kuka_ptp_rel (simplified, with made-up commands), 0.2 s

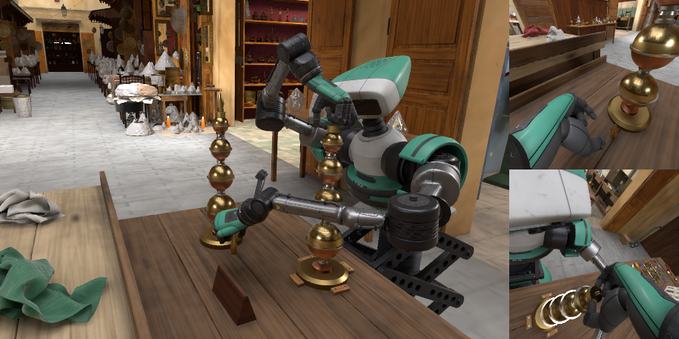R joints 132 1 -59 72 131 -99 -42, 384 121 403, -1 0 -100, -69 73 1, 14, tips 17 26 107, 17 67 108, 7 43 74, -10 40 66, -21 39 60. L joints 107 38 -91 97 95 -38 36, 586 -48 90, -29 -49 -82, -86 50 1, 21, tips 15 -21 125, 15 -72 125, 6 -43 74, -10 -40 66, -21 -39 60. Torso joints 68. Base. Camera 950 877 578, -41 -87 -29, -91 42 2

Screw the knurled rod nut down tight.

R: PTP_REL {A1 0.60, A2 3.50, A3 -1.05, A4 4.90, A5 -1.93, A6 4.83, A7 7.93}
R: GRIP(11.3)
R: SET_index({index_x -0.4, index_y -0.2, index_z -1.1})
R: SET_little({little_x -0.1, little_y 0.1, little_z -1.0})
L: PTP_REL {A1 -0.01, A2 -0.10, A3 -0.03, A4 -0.09, A5 -0.02, A6 -0.01, A7 0.02}
